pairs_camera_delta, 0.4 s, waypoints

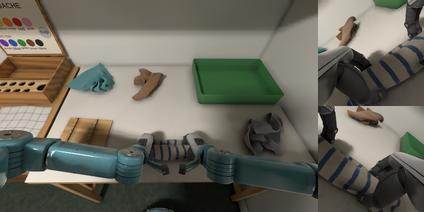R 108 176 598, -16 59 79, -1 -80 59, 38, tips 15 21 124, 21 74 125, 4 75 125. L -29 178 598, 16 59 79, 1 80 -59, 46, tips 15 -16 124, 21 -77 125, 4 -77 125. Base. Head 0 52. Camera 595, 0 -62 -78

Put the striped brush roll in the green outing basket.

R: position x=+0 y=-1 z=+1 grip=+3 thumb thumb_x=+0 thumb_y=-3 thumb_z=+0 index index_x=+0 index_y=+1 index_z=+0 middle middle_x=+0 middle_y=+0 middle_z=+1 | L: position x=+0 y=-1 z=+1 grip=-25 thumb thumb_x=+1 thumb_y=-15 thumb_z=-2 index index_x=+0 index_y=+8 index_z=-1 middle middle_x=+0 middle_y=+6 middle_z=-1 | base forward=+0 left=+0 turn_left=+0.0
